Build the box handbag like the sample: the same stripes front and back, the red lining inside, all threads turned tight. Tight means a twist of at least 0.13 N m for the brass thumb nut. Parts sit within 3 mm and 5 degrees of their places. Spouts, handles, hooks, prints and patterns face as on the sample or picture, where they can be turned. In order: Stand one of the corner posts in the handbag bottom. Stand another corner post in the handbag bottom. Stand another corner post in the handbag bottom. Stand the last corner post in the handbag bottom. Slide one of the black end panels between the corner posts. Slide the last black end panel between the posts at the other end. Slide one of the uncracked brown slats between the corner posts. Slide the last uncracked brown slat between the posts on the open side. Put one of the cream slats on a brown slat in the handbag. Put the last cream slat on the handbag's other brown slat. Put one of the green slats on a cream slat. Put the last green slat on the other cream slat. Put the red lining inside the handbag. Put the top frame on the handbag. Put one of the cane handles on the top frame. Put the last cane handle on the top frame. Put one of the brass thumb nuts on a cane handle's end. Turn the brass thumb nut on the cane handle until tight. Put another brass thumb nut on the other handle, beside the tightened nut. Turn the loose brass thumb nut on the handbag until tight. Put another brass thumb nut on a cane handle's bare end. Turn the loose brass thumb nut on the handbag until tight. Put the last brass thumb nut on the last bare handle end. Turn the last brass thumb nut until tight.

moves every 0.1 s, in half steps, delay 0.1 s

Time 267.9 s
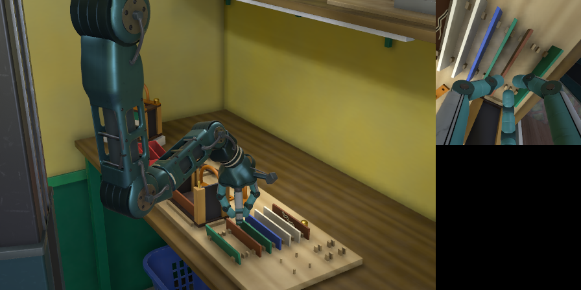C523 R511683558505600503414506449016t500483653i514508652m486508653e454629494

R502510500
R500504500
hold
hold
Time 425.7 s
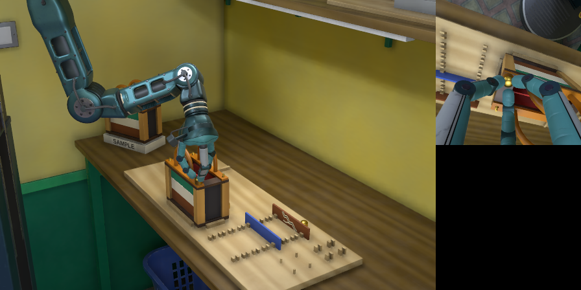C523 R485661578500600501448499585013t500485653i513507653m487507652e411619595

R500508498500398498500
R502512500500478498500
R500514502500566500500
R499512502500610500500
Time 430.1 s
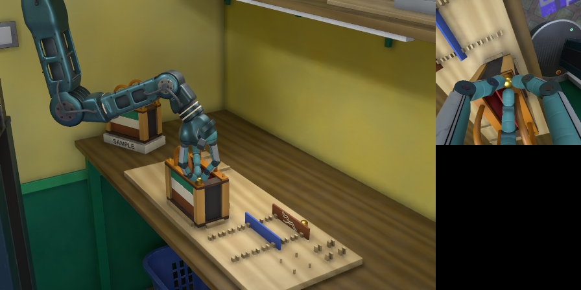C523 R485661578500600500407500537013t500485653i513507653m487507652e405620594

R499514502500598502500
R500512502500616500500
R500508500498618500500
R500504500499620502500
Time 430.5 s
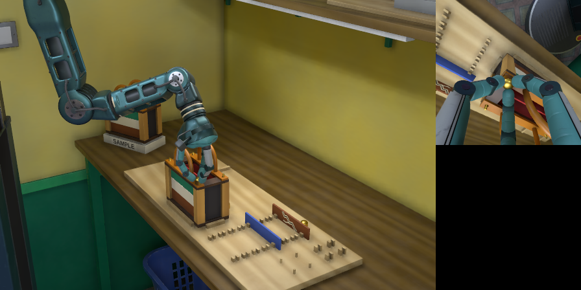C523 R485662578501600500460500592013t500485653i513507652m487507652e413618595

R500498500499604502500
R500494500500522502500
R500492500500436502500
R498492500500392500500
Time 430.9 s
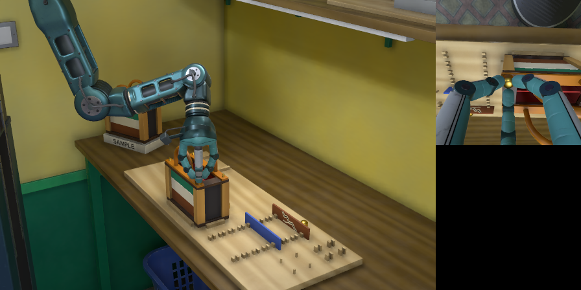C523 R485661578499600500478499598014t500485653i513508653m487507652e417618596

R496496501500382500500
R498504500500382500500
R501510498500398498500
R501512498500478498500
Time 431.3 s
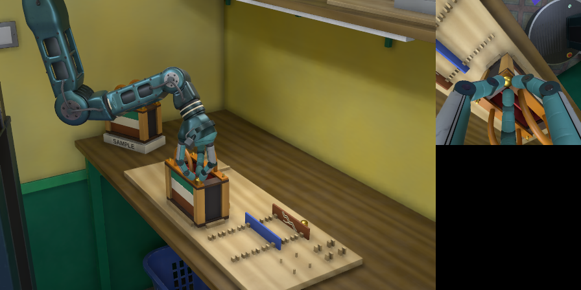C523 R485661578499600500413500550012t500486652i513507653m487507652e406620594

R500514500500566500500
R499512502500610500500t500498501
R499510502500620500500
R500504500500622502500
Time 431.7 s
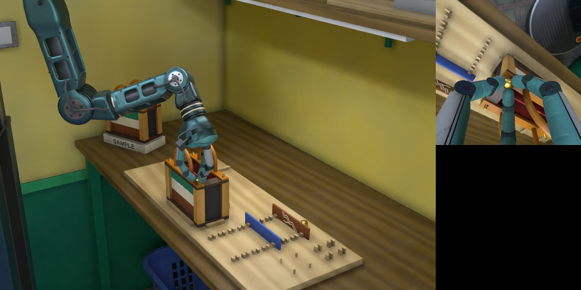C523 R485662578501600500459500591013t500485652i513507652m487507652e413618595

R500500500499606502500t500499501
R500496500499526502500
R498492500499438502500
R496494501500394500500
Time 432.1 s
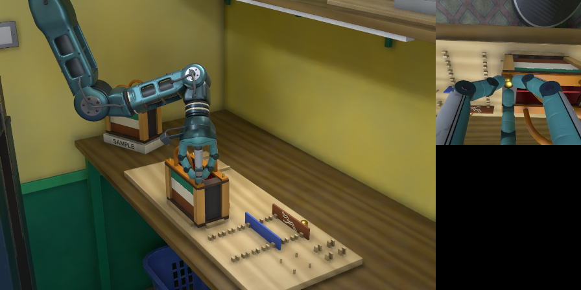C523 R485661578500600500478500597013t500485653i513508653m487507652e417618596

R498496499500384500500
R500502498500382500500
R501508498500398498500t500501500
R501512498500480498500
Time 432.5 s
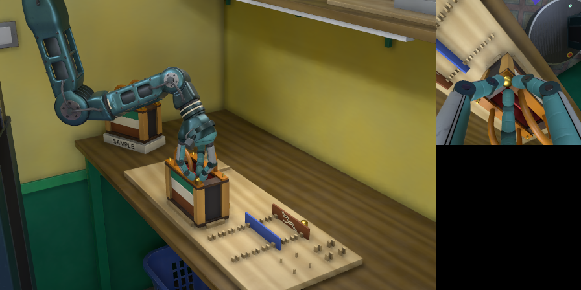C523 R485661578500600500413500550013t500485653i513507653m487507652e406620594

R500514500500566500500
R499512502500610502500
R499508502499620502500t500500499
R500504502499622502500
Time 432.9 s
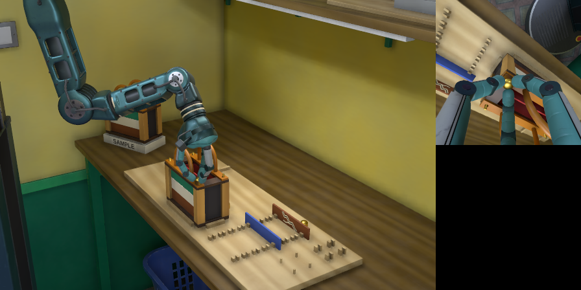C523 R485662578500600501459500591013t500485653i513507652m487507652e413618595

R500498500498606500500
R500494500498524500500
R498492500499436502500t500501500
R496492501500392502500
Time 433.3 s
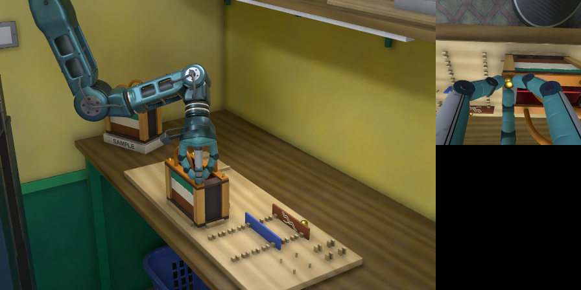C523 R485661578500600500477500597014t500485652i514508653m487507653e417618596

R496496499500384500500
R500504498500384498500
R501508498500398498500
R502510500500478500500
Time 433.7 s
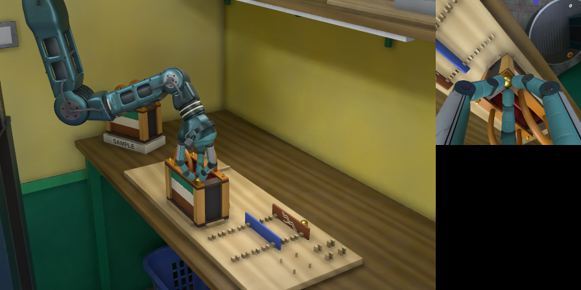C523 R485661578500600500413500550012t500486652i513507653m487507653e406620594

R500514502500566500500t500499501
R500512502500610500500
R498508500500620500500
R498504500499622502500t500498502
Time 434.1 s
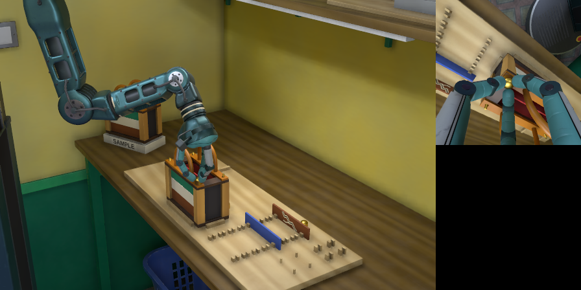C523 R485662578501600501459500591013t500487652i514508653m487507653e413618595

R498500500499606504500
R496496501499526502500t500497501
R496494501500438502500i498499499
R496494501500392500500
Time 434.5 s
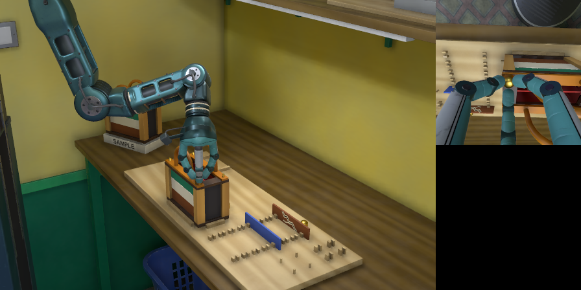C523 R485661578500600501478499597014t500484653i513508653m487507652e417618596

R496496499500384500500
R498502499498382500500t500501500
R501508498500398498500
R501512498500478498500
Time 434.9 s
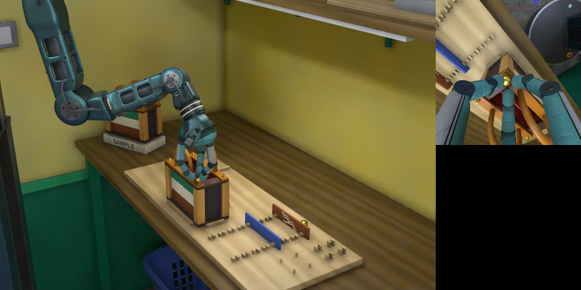C523 R485661578499600500413500550013t500485653i512507652m487507652e406620594

R500512500500566500500t500501500
R499510502500610500500
R500508502498622500500i500500501
R500504500499622502500
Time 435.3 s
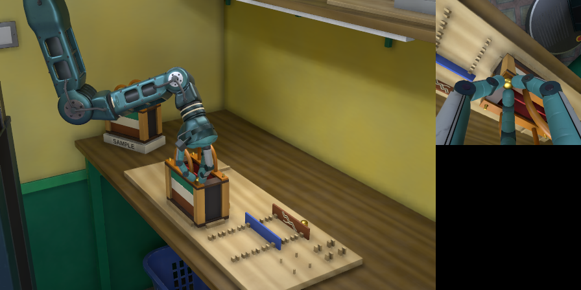C523 R485662578501600500459500591014t500485653i513508653m487508653e413618595

R498498500500606502500t500501499
R498492500499524502500i499499499
R498490500499438502500i498499499
R496492501500392500500
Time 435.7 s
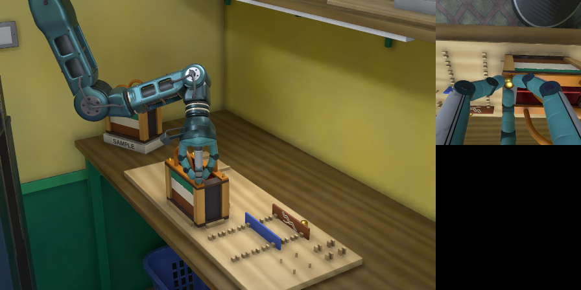C523 R485661578499600500478500597014t500485652i513508653m487508653e417618596

R496496501500384500500
R498504499500382500500
R501510498500398498500t500500501
R503512497500480498500
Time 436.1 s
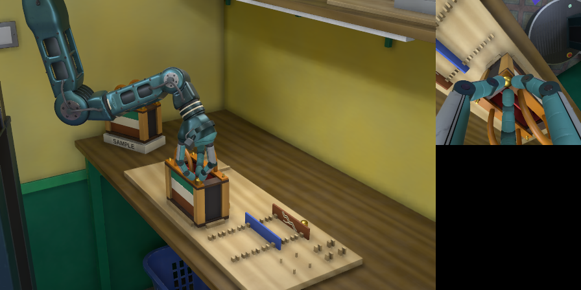C523 R485661578500600500413500550012t500487652i512507653m487507653e406620594

R500512500500566500500
R499512502500610502500t500497501
R499510502500620502500
R498506500499622502500t500496502
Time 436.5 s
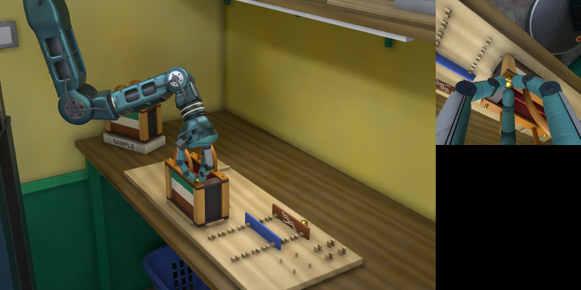C523 R485662578501600501459500591012t500487651i514508653m487508653e413618595

R496500499499606502500i499499499
R496494501499526502500t500496502
R498492500499438502500
R498492500500394500500t500501500
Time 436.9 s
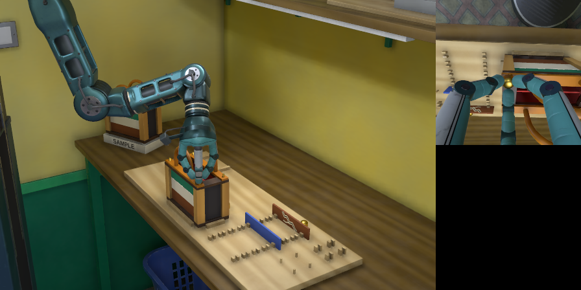C523 R485661578500600500478500597015t500483653i513508652m487508653e417618596

R498496499500384500500t500502499
R498502499500382500500
R500506498500390498500
R501504498500432498500
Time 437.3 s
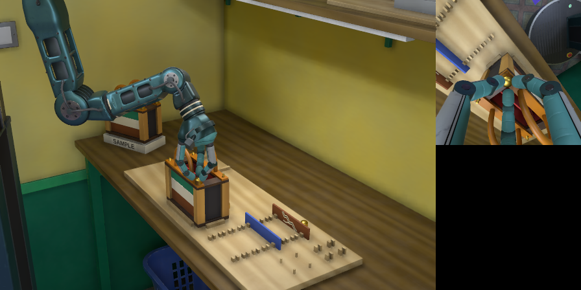C523 R485661578499600500412499548013t500485652i513507652m487507653e406620594

R502500500500474498500
R500500502
hold
hold
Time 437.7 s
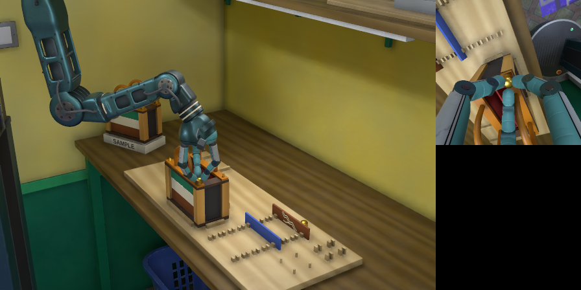C523 R485661578500600500407500538013t500485652i513507652m487507653e405620594

hold
R500508500500548502500
R500514500500596502500
R500512500498616500500
R500508500498620500500
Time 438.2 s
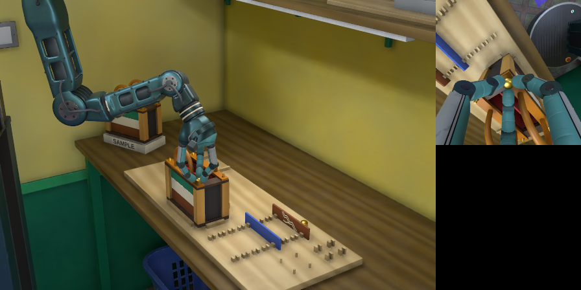C523 R485662578500600500433500574013t500485652i513508652m487507653e410619595

R498502500500620502500
R498496500500604502500i499499500
R498492500499522502500t500501500
R498490500499434502500t500502500i498499500
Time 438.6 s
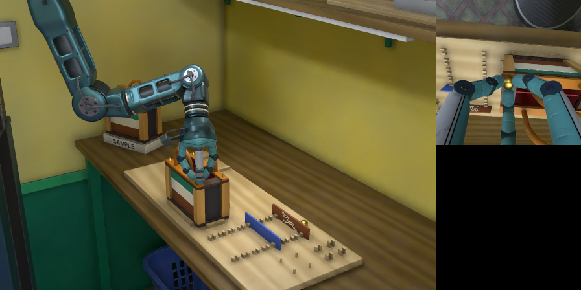C523 R485662578500600500501500600015t500484653i514508653m487508653e419617596

R498492500500392500500
R498496499502384500500
R498504499502382500500
R501510498500398498500t500499500
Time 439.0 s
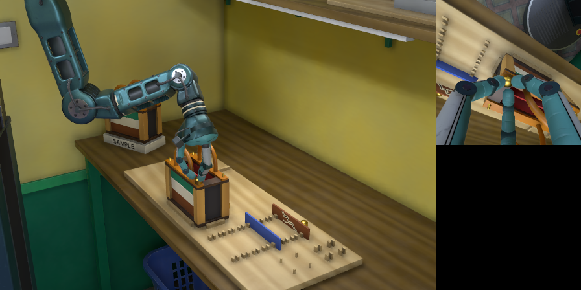C523 R485661578499600501431499572012t500486653i512507653m487507653e408619595

R502512500500478498500i501500500
R500514502500566500500
R501512504500610502500
R500510502499620502500t500497501
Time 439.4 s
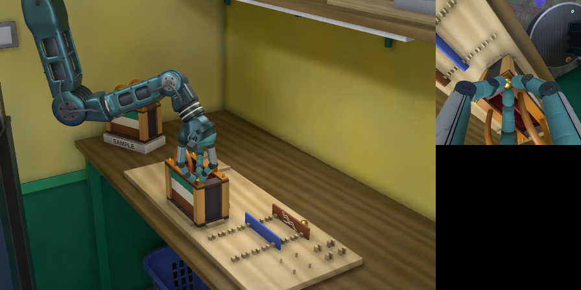C523 R485662578500600500432500574012t500487652i513507653m487508652e411619595

R498506500499622502500
R496500499499606502500
R496494499499524502500t500498501i498499499
R498490500500438500500t500499501i498499499
